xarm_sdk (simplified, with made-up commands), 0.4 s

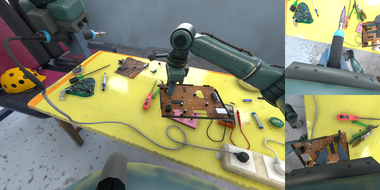R 470 -188 813, 2 3 -100, 98 -21 2, 30. L 449 92 1008, 20 -11 -97, -52 -85 -1, 26. Base. Head -10 45. Camera 110 -14 1165, 70 -12 -71, -17 -99 0
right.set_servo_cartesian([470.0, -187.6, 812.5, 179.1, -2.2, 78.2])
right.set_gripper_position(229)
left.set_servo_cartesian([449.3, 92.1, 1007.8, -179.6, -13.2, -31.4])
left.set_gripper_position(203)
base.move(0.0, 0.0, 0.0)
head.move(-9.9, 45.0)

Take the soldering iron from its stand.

right.set_servo_cartesian([469.7, -187.7, 813.6, 179.3, -1.8, 78.2])
right.set_gripper_position(2)
left.set_servo_cartesian([445.2, 109.1, 1006.8, -179.6, -13.2, -31.9])
left.set_gripper_position(2)
base.move(0.1, 0.0, 0.0)
